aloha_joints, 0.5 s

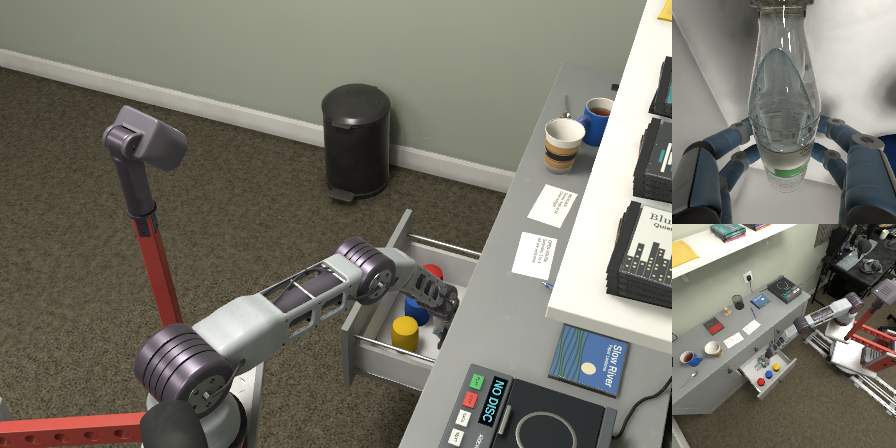R joints -45 95 50 -14 11 -102, 869 545 34, 33 27 -90, -90 37 -22, 53, tips 18 -33 146, 18 36 146, -18 36 146, -18 -33 146. Torso joints 278. Camera 629 -791 1724, -4 72 -69, 100 3 -3
[-0.792, 1.651, 0.873, -0.236, 0.184, -1.777, 0.42, 0.018, -0.033, 0.146, 0.018, 0.036, 0.146, -0.018, 0.036, 0.146, -0.018, -0.033, 0.146, 0.278]

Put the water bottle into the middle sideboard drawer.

[-0.792, 1.644, 0.883, -0.241, 0.183, -1.772, 0.30, 0.018, -0.018, 0.142, 0.018, 0.013, 0.141, -0.018, 0.014, 0.141, -0.018, -0.011, 0.140, 0.278]
